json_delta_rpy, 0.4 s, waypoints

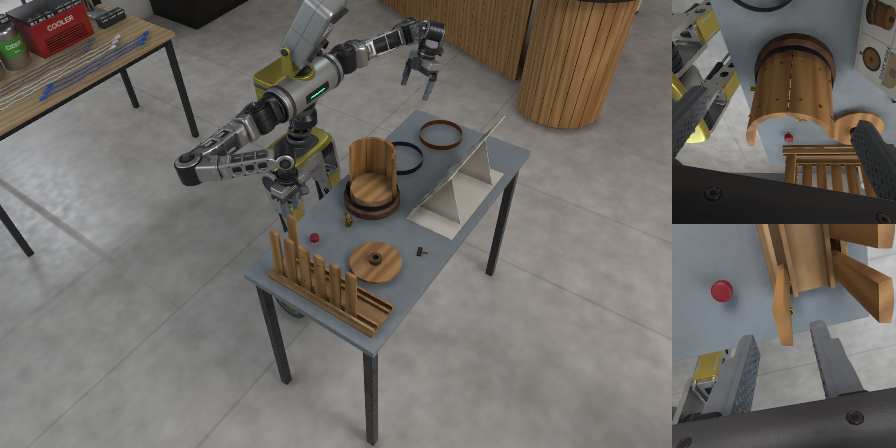R 276 -351 244, 0 -6 -100, 4 -100 6, 40. L 336 263 382, -11 -33 -94, 95 -31 0, 110. Base. Camera 1235 -1187 1499, -46 51 -73, 78 63 -6

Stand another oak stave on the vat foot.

{"right": {"position": {"x": 1.1, "y": -0.9, "z": -12.4}, "rotation": {"roll": -0.1, "pitch": -0.1, "yaw": -0.1}, "grip": 0.34}, "left": {"rotation": {"roll": 0.0, "pitch": -0.1, "yaw": 0.0}}, "base": {"forward": -0.2, "left": 0.0, "turn_left": 0.0}}
